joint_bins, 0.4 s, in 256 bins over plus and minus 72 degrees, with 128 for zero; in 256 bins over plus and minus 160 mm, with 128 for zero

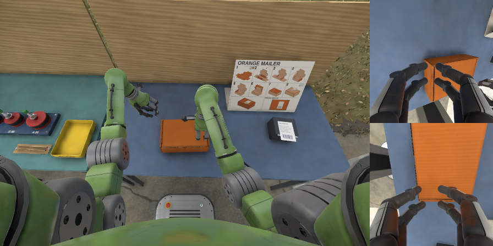R joints -18 -21 66 64 61 -148 77, 433 -76 921, -6 0 -100, 100 3 -6, 32, tips 18 -27 146, 18 21 146, -18 21 146, -18 -20 146. L joints 9 0 66 32 69 -124 129, 553 163 927, 1 -42 -91, 1 -91 42, 14, tips 18 15 147, 18 -15 147, -18 -15 147, -18 15 147. Torso joints 770. Base. Head 0 60. Camera 100 0 1600, 50 0 -87, 0 -100 0

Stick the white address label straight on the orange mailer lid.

128 124 130 130 129 127 129 65 128 130 128 128 128 128 128 128 128 128 128 128 128 124 132 130 129 127 129 29 128 128 128 128 128 128 128 128 128 128 128 128 128 104 125 121 128 128
